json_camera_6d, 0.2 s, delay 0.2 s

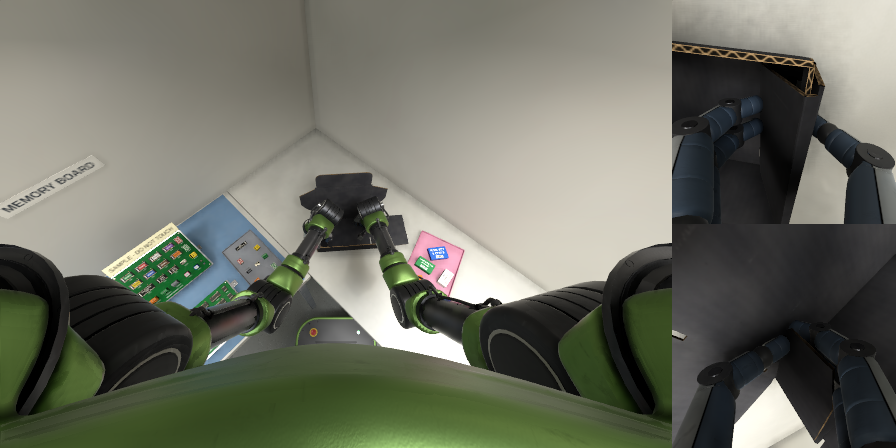R 109 1 1034, -28 4 96, -78 -59 -20, 0, tips 0 -3 141, 12 13 148, -12 9 146. L -65 60 984, 12 39 91, -99 12 8, 35, tips 0 26 145, 12 -27 147, -12 -26 147. Base. Head 0 63. Camera 938, 0 -45 -89
{"right": {"position": [0.109, 0.001, 1.034], "rotation": [-0.560, 0.804, -0.200, -0.778, -0.594, -0.204], "gripper": 0.000, "thumb": [0.000, -0.003, 0.141], "index": [0.012, 0.013, 0.148], "middle": [-0.012, 0.009, 0.146]}, "left": {"position": [-0.065, 0.060, 0.984], "rotation": [0.079, 0.913, -0.400, -0.990, 0.120, 0.078], "gripper": 0.035, "thumb": [0.000, 0.026, 0.145], "index": [0.012, -0.027, 0.147], "middle": [-0.012, -0.026, 0.147]}, "base": [0.000, 0.000, 0.000], "head": [-0.001, 1.099]}

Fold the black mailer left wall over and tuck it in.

{"right": {"position": [0.109, 0.009, 1.041], "rotation": [-0.560, 0.802, -0.210, -0.779, -0.595, -0.196], "gripper": 0.000, "thumb": [0.000, 0.003, 0.139], "index": [0.012, -0.003, 0.141], "middle": [-0.012, -0.003, 0.142]}, "left": {"position": [-0.072, 0.058, 0.981], "rotation": [0.082, 0.913, -0.400, -0.979, 0.148, 0.137], "gripper": 0.000, "thumb": [0.000, 0.000, 0.136], "index": [0.012, -0.005, 0.140], "middle": [-0.012, -0.004, 0.140]}, "base": [0.000, 0.000, 0.000], "head": [0.002, 1.099]}
